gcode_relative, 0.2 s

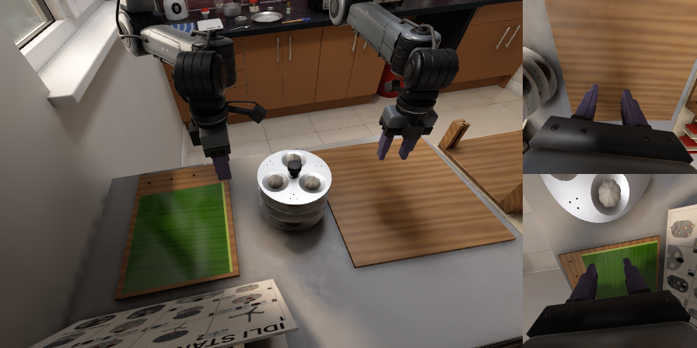R 351 -172 195, 0 1 -100, 100 -3 0, 47. L 369 238 151, 0 0 -100, 24 97 0, 42. Base. Camera 755 -148 587, -67 10 -74, 20 98 -5

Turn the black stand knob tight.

T1 G91 G1 X-0.5 Y-14.0 Z-2.4 A-0.5 B0.0 C3.1 S46.9
